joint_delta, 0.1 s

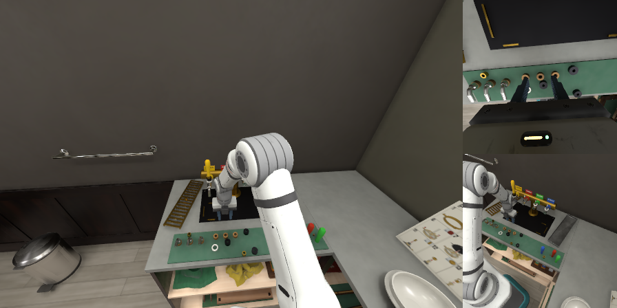R joints -31 35 109 0 36 18, 496 258 125, 0 0 -100, 22 -98 0, 45. Torso joints 552. Base. Camera 13 162 806, 84 11 -53, 13 -99 0

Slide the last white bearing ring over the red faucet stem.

R455512556503433542500 B500500500
